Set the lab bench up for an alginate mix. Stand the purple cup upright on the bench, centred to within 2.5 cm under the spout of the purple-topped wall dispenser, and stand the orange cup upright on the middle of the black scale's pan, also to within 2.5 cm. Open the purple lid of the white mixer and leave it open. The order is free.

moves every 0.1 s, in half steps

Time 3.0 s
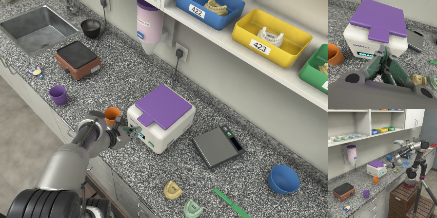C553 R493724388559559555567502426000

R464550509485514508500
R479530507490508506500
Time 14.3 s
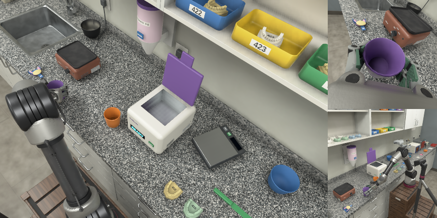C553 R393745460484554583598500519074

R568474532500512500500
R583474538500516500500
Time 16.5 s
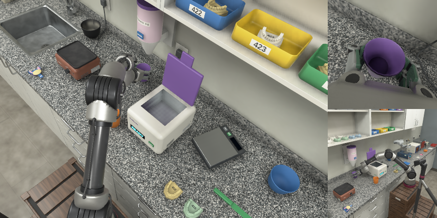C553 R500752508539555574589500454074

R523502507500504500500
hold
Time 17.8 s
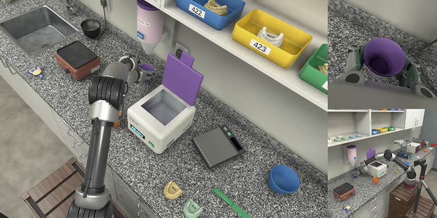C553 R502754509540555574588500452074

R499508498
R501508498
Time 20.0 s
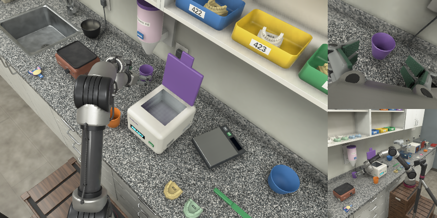C553 R492744490544555571585501447112

R445464399495522503500
R443472399495524503500
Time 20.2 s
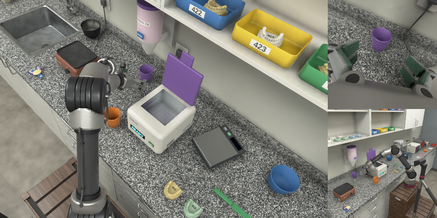C553 R486740479549557567581501441112

R443474399495524503500
R444478397495524503500
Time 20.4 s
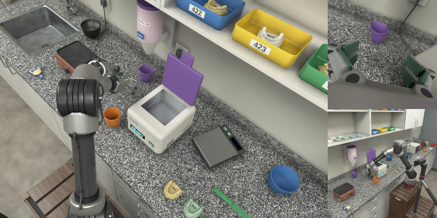C553 R480738469553558562576501434112

R442480396495526503500
R442482396493526502500
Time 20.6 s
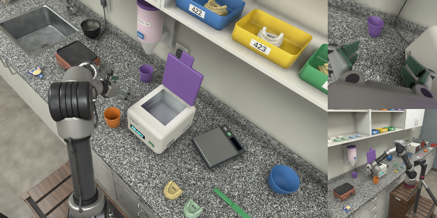C553 R474736459558559556569501428112

R442486396493524502500
R442488396495524503500
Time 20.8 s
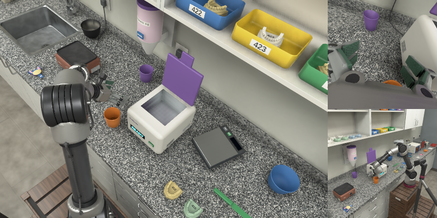C553 R468735448561560551563500423112

R440494398495526503500
R441504400495526503500
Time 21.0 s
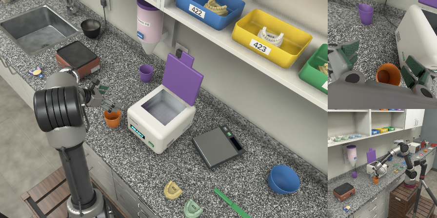C553 R462735438565562544556500417112

R441520406495524503500
R446530418496522505500
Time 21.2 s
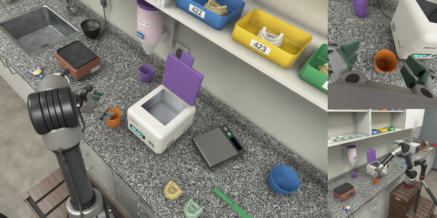C553 R456738429568563539550500413112

R455532439497520503500
R470526458497514503500
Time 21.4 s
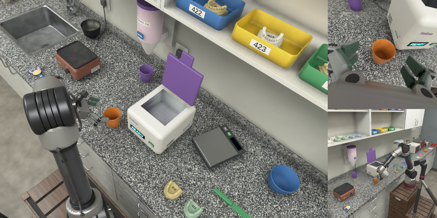C553 R452741423569564534544500410112

R483514479499508502500
hold
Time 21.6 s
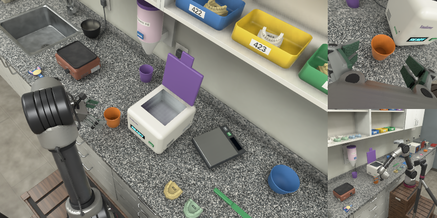C553 R451742422569564533542500409112

hold
hold
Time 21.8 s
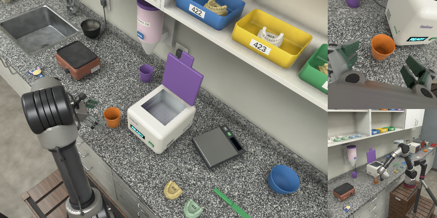C553 R451742422569564532542500409112

R512510503
R524522509
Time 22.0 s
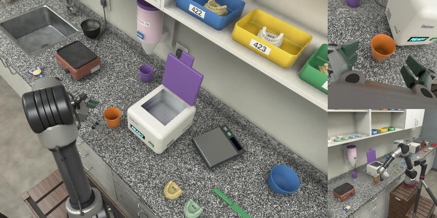C553 R452744423569564532542500409112

R535532514
R539536517
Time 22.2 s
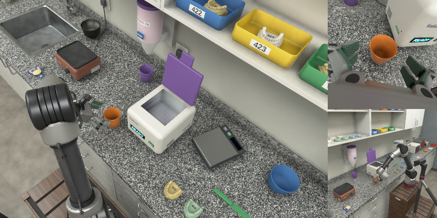C553 R456748425569564532542500409112

R543538518
R541536518
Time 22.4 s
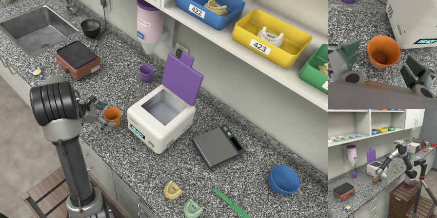C553 R461752427569564532542500409112

R534528514
R523520508
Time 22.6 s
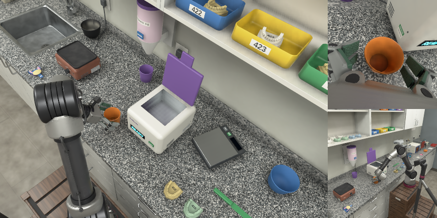C553 R464755428569564532542500409112

R512510503
hold
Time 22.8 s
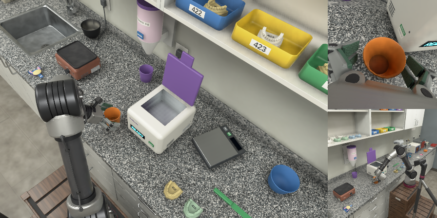C553 R465757429569564532542500409112

hold
R499496496500500500460
R501496496500500500460
R501496498500500500460
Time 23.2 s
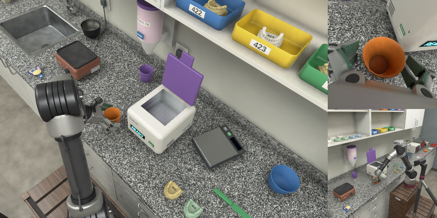C553 R465756429569564532542500409112

hold
hold
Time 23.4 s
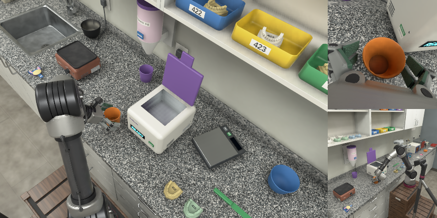C553 R465756429569565532542500409107

R499498498500500500462
hold
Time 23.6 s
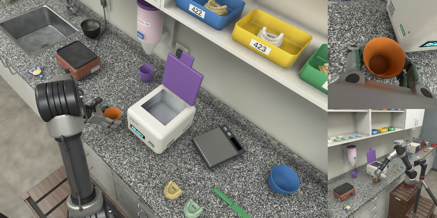C553 R465756429569565532542500409074

hold
hold
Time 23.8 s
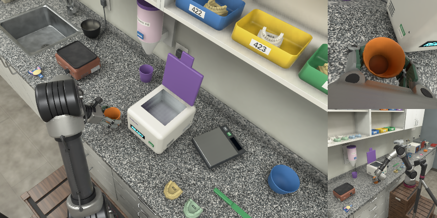C553 R465756429569565532542500409074

R501498498500500500494
R501494498
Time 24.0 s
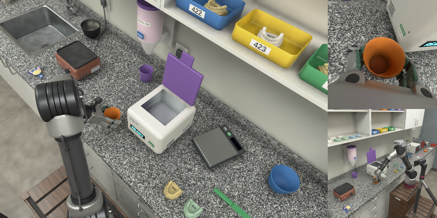C553 R465756429569565532542500409074

R501476498
R499456498
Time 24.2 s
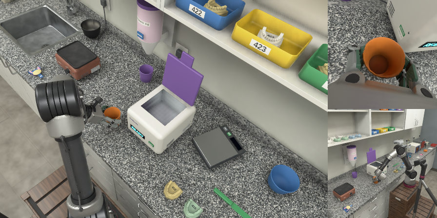C553 R465755429569564532542500409073

R499448498
R501454498
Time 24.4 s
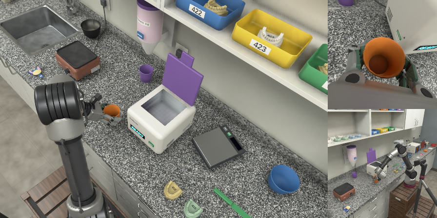C553 R465750429569565532542500409073

R501472498
R501488498
